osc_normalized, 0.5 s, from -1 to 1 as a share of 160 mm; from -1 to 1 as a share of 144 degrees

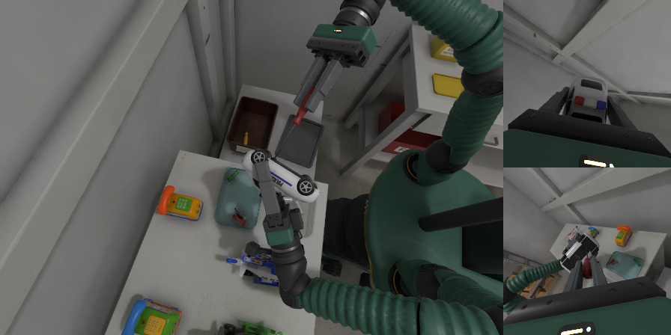R 537 8 381, 17 84 -52, 77 -44 -46, 19. L 568 136 314, 56 -73 39, 7 51 86, 79. Base. Camera 549 323 734, 10 -38 -92, -93 -36 5

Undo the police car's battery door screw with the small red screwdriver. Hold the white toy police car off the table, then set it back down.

[-0.023, 0.008, 0.002, -0.078, -0.367, 0.225, 0.99, 0.000, 0.000, 0.000, 0.000, 0.000, 0.000, -0.25, 0.000, 0.000, 0.000]
